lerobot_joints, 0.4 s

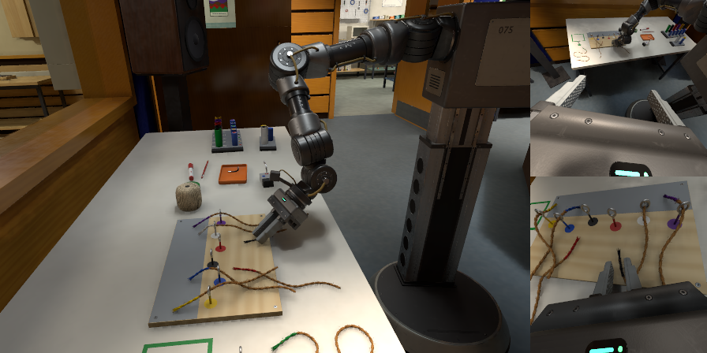R joints 66 75 -112 99 -37 -62 -11, 407 -686 15, 32 -70 -64, -91 -42 0, 20. L joints 102 32 -74 85 -62 46 -120, 539 60 457, -21 -82 -53, -96 28 -7, 110. Torso joints 775. Camera 1092 -618 492, -91 -7 -42, -6 100 -2
{"right_j1.pos": 66.3, "right_j2.pos": 75.3, "right_j3.pos": -112.2, "right_j4.pos": 98.6, "right_j5.pos": -37.3, "right_j6.pos": -61.8, "right_j7.pos": -10.8, "right_grip.pos": 18, "left_j1.pos": 101.5, "left_j2.pos": 31.9, "left_j3.pos": -74.1, "left_j4.pos": 85.5, "left_j5.pos": -62.0, "left_j6.pos": 46.3, "left_j7.pos": -119.6, "left_grip.pos": 100, "t1.pos": 775.1}

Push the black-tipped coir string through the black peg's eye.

{"right_j1.pos": 66.3, "right_j2.pos": 75.3, "right_j3.pos": -112.3, "right_j4.pos": 98.4, "right_j5.pos": -37.0, "right_j6.pos": -61.2, "right_j7.pos": -10.9, "right_grip.pos": 0, "left_j1.pos": 101.6, "left_j2.pos": 31.7, "left_j3.pos": -74.2, "left_j4.pos": 85.1, "left_j5.pos": -62.1, "left_j6.pos": 46.4, "left_j7.pos": -119.7, "left_grip.pos": 100, "t1.pos": 774.8}
